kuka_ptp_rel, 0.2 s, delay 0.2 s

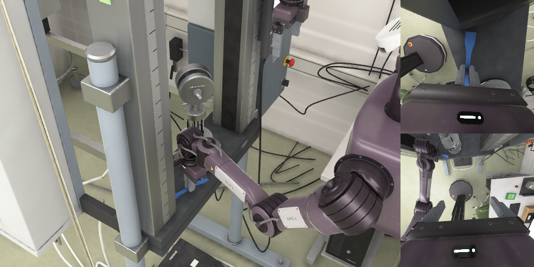R joints 170 19 -138 98 -84 69 138, 411 -173 536, 0 0 -100, 0 -100 0, 110. L joints 34 -12 -19 56 9 -91 83, 596 35 35, 2 2 -100, 94 -34 1, 10. Torso joints 945. Camera -16 927 1287, 39 -61 -69, -84 -54 0

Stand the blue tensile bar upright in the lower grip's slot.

R: PTP_REL {A1 -0.08, A2 -0.09, A3 0.00, A4 -0.09, A5 0.02, A6 0.02, A7 0.00}
L: PTP_REL {A1 -0.70, A2 2.07, A3 -11.02, A4 7.79, A5 0.19, A6 -2.82, A7 1.56}
L: GRIP(0.0)
